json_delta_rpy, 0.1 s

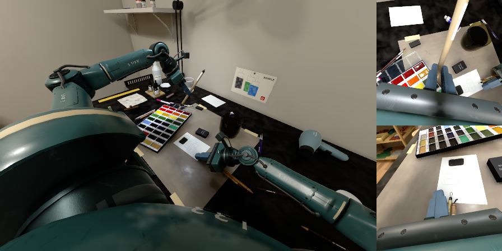R 342 258 16, -27 80 -54, 95 32 0, 0. L 483 469 195, 48 -26 -84, -48 -88 0, 10. Base. Head 46 41. Camera 87 60 475, 52 54 -66, 72 -70 0

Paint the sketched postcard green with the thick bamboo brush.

{"left": {"position": {"x": -7.3, "y": 13.3, "z": -14.9}, "grip": 0.00}}
